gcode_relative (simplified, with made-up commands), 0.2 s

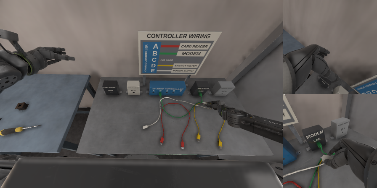R 460 -430 75, 47 48 -74, 63 -77 -11, 5, tips 12 27 104, 13 50 106, 5 38 53, -9 36 47, -18 35 42. L 468 293 432, 62 -64 -45, -67 -73 11, 81, tips 13 10 103, 18 -89 104, 3 -89 105, -11 -90 102, -24 -88 86. Base. Camera 124 1 664, 57 1 -82, 2 -100 0

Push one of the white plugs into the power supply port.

T1 G91 G1 X7.2 Y-30.7 Z-0.6 A-0.2 B0.0 C-8.2 S0.0
